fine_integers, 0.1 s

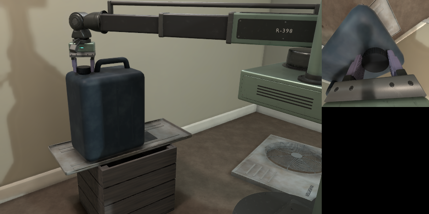R 737 441 760, 0 0 -100, 52 86 0, 56. Camera -337 917 1006, 73 -60 -34, -63 -78 2
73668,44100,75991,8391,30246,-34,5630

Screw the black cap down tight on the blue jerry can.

73617,44110,75866,8403,30246,-17,4836
